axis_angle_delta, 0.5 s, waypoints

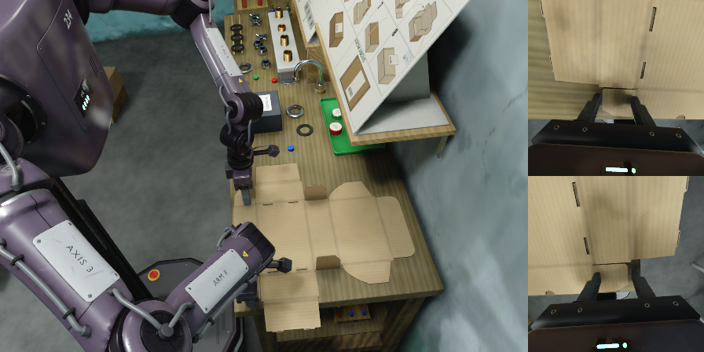R 346 -165 15, 0 7 -100, -2 -100 -7, 56. L 354 125 14, 0 -7 -100, -3 -100 7, 56. Base. Camera 416 -567 916, -1 64 -77, 99 -8 -8

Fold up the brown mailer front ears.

right position: 0.1 1.2 0.6; rotation: 0.98 0.15 0.14 0.5; gripper: 5.5
left position: 0.0 -1.1 0.6; rotation: -0.90 -0.16 0.40 1.4; gripper: 5.5
base: 0.0 0.0 0.0
